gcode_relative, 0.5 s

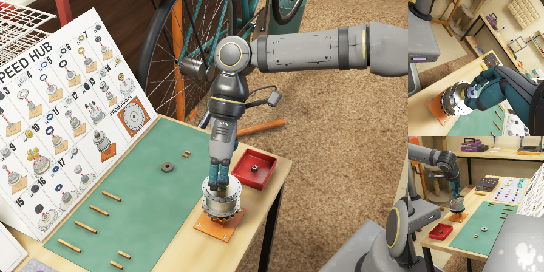R 375 139 125, 1 1 -100, -48 87 0, 27, tips 12 19 105, 20 59 105, 6 59 105. Camera 14 538 722, 53 -51 -68, -69 -72 1

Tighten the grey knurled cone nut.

G91 G1 X0.7 Y0.3 Z-0.4 A0.0 B-0.1 C16.1 S5.6
M100 (thumb) 0.0 10.2 -3.1
M100 (index) -1.3 -5.9 -1.7
M100 (middle) -0.5 -5.2 -1.7
